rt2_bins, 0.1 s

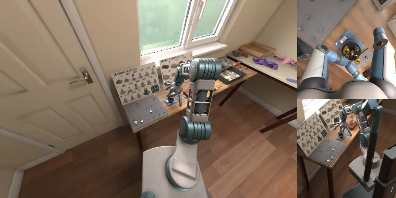R 601 -67 828, 2 3 -100, 45 -90 -1, 0, tips 0 -8 127, 104 0 152, 0 9 127, -104 0 152. Base. Head -1 50. Camera 17 162 1497, 64 -1 -77, -1 -100 0

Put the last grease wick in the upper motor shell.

0 128 128 126 128 128 128 255 128 128 128 128 128 128 128 128 128 128 128 128 128 128 128 128 128
